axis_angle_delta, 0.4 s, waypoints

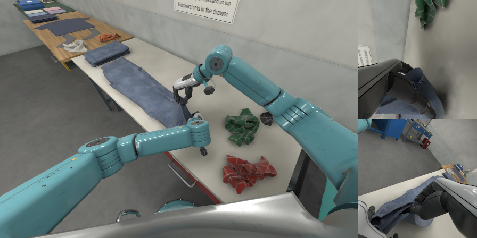R 512 -79 1015, 0 0 -100, 50 87 0, 0, tips 17 45 122, 19 58 126, 4 53 123. L 473 -99 899, 44 43 -79, -70 72 0, 93, tips 15 7 124, 21 -100 125, 4 -102 125. Base. Head -8 52. Camera 131 -10 1390, 61 -9 -79, -14 -99 0

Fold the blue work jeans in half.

right position: 0.0 0.0 0.0; thumb: 0.2 2.2 -1.1; index: 0.0 -2.2 -1.0; middle: 0.1 -0.6 -0.3
left position: -0.1 0.2 0.0; gripper: 8.2; thumb: 0.0 -0.3 0.1; index: 0.0 0.8 0.0; middle: 0.0 0.9 0.0
base: 0.0 0.0 0.0
